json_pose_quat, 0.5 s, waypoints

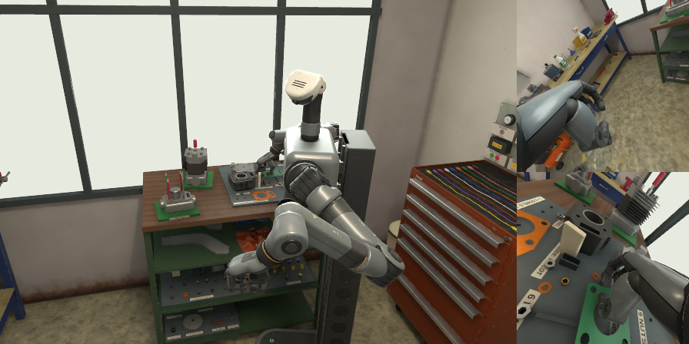R 223 -675 24, -5 9 -100, 99 11 -4, 4, tips 17 30 108, 25 57 109, 6 44 69, -13 41 61. L 220 510 284, 0 0 -100, -98 19 0, 10, tips 18 -28 107, 26 -65 109, 6 -44 75, -13 -40 67. Camera 156 1247 957, 5 -90 -43, -100 -6 2
{"right": {"position": [0.223, -0.675, 0.024], "rotation": [0.047, -0.667, -0.744, -0.017], "gripper": 0.004, "thumb": [0.017, 0.030, 0.108], "index": [0.025, 0.057, 0.109], "middle": [0.006, 0.044, 0.069], "ring": [-0.013, 0.041, 0.061]}, "left": {"position": [0.220, 0.510, 0.284], "rotation": [0.001, 0.635, -0.773, 0.000], "gripper": 0.010, "thumb": [0.018, -0.028, 0.107], "index": [0.026, -0.065, 0.109], "middle": [0.006, -0.044, 0.075], "ring": [-0.013, -0.040, 0.067]}}

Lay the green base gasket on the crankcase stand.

{"right": {"position": [0.224, -0.673, 0.050], "rotation": [0.047, -0.667, -0.744, -0.018], "gripper": 0.000, "thumb": [0.018, 0.034, 0.106], "index": [0.025, 0.053, 0.107], "ring": [-0.013, 0.041, 0.062]}, "left": {"position": [0.220, 0.511, 0.284], "rotation": [0.001, 0.635, -0.772, 0.001], "thumb": [0.018, -0.028, 0.108], "index": [0.025, -0.065, 0.109], "middle": [0.006, -0.044, 0.074]}}
